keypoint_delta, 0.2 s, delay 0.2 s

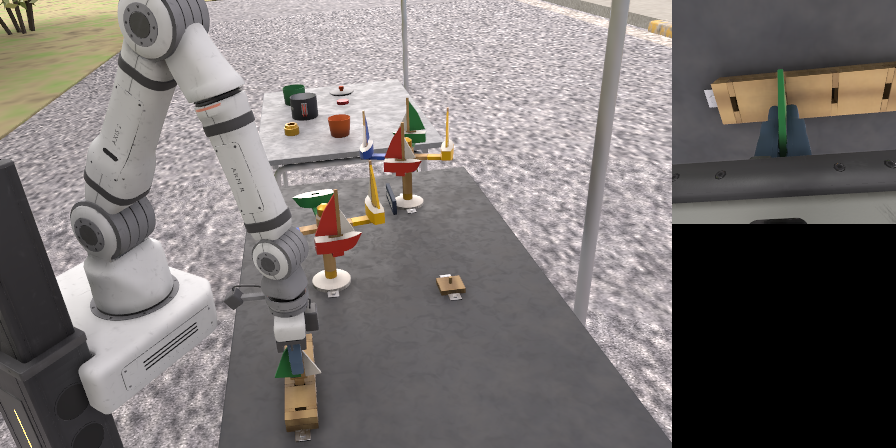R -124 665 778, 0 100 0, -7 0 100, 5. Base. Camera 737, -4 46 89, 100 9 0

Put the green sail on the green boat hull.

R502418531504500505494500494 B500500500
